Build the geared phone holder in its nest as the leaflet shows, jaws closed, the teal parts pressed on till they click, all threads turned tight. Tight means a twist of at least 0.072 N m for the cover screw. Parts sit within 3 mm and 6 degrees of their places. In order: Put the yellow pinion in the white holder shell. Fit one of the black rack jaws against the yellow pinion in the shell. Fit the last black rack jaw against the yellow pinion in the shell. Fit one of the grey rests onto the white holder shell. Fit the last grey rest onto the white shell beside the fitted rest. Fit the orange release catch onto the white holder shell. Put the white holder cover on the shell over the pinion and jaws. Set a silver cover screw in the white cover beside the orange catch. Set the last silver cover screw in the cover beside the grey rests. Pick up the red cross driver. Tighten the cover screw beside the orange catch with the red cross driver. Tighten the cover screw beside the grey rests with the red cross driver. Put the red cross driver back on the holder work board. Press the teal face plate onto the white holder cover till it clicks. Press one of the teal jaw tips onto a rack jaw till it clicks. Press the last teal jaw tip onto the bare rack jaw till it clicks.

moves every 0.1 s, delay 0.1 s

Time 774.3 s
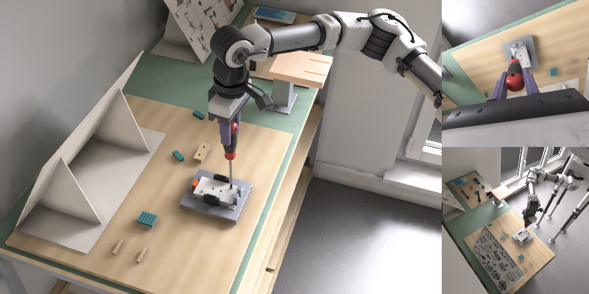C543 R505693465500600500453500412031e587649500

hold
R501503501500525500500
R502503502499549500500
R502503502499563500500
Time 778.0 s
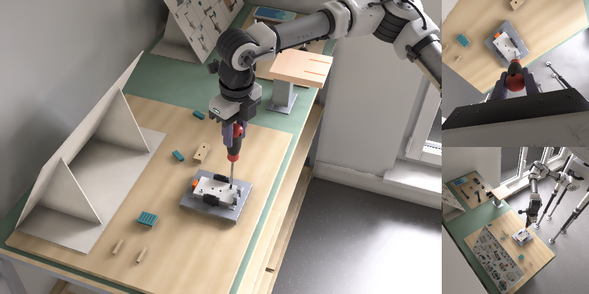C543 R508693463500600500571500571031e591637498

R500500501500494500500
R500500501500495500500
R500499500
R500497500
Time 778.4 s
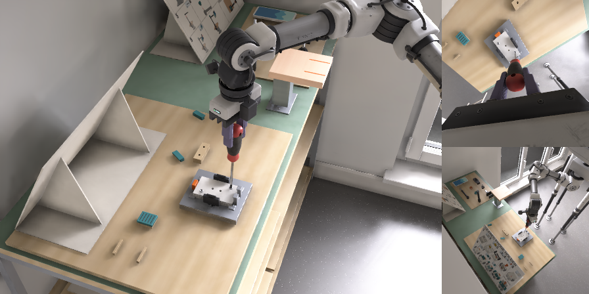C543 R508693463500600500567500574031e591637498

R500495500
R500494500
R500494500500496500500
R500491501500478500500
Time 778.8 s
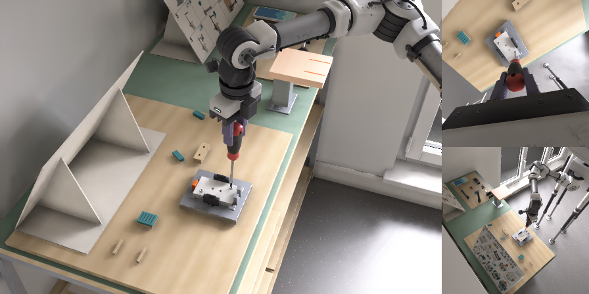C543 R508691463500600500567500575031e591636498

R500489501500458500500
R496490497501447500500
R489493491501444500500
R480497482501444500500
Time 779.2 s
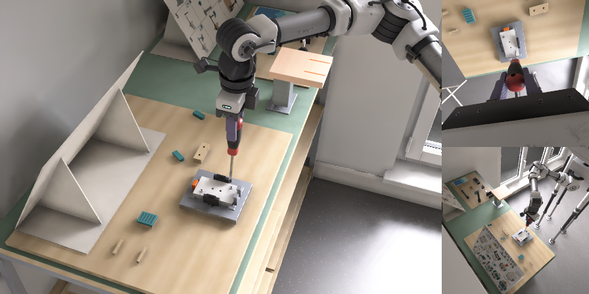C543 R507687463500600500525500597031e590638498

R474499476500444500500
R471500472500444500500
R470500472500444501500
R475500477501444501500
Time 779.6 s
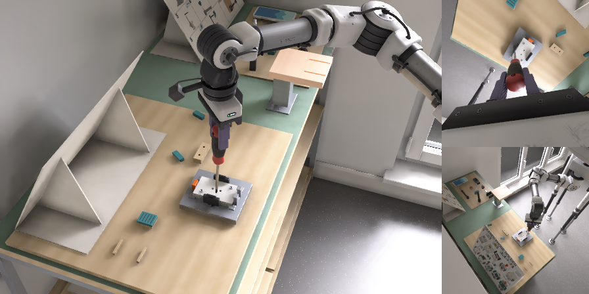C543 R497687453500600500442500581031e575643490

R481501483501447501500
R489504487503465499500
R493509486506486498500
R493516480512498496500
